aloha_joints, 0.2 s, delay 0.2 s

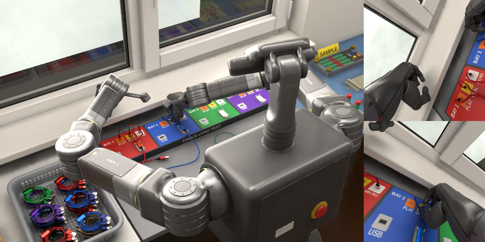R joints 85 26 -104 83 36 -54 90, 621 -89 40, 12 10 -99, 99 -10 11, 0, tips 16 43 102, 19 58 110, 7 45 62, -10 43 56, -22 42 51. L joints 85 25 -87 70 51 -52 22, 686 122 120, 20 23 -95, -87 49 -7, 5, tips 17 -32 106, 18 -61 108, 7 -43 74, -10 -40 66, -21 -39 59. Torso joints 244. Base. Camera -482 551 1160, 64 -39 -67, -52 -85 0
[1.480, 0.428, -1.517, 1.218, 0.886, -0.912, 0.389, 0.05, 0.017, -0.032, 0.106, 0.018, -0.061, 0.108, 0.007, -0.043, 0.074, -0.010, -0.040, 0.066, -0.021, -0.039, 0.059, 1.476, 0.454, -1.815, 1.454, 0.634, -0.947, 1.568, 0.00, 0.016, 0.043, 0.102, 0.019, 0.058, 0.110, 0.007, 0.045, 0.062, -0.010, 0.043, 0.056, -0.022, 0.042, 0.051, 0.244, 0.000, 0.000, 0.000]

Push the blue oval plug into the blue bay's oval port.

[1.481, 0.426, -1.517, 1.214, 0.889, -0.912, 0.386, 0.05, 0.018, -0.032, 0.106, 0.018, -0.061, 0.108, 0.007, -0.044, 0.074, -0.010, -0.040, 0.066, -0.021, -0.039, 0.059, 1.460, 0.451, -1.820, 1.439, 0.631, -0.932, 1.566, 0.00, 0.022, 0.067, 0.085, 0.026, 0.026, 0.083, 0.007, 0.046, 0.063, -0.010, 0.043, 0.056, -0.022, 0.042, 0.051, 0.244, 0.000, 0.000, 0.000]
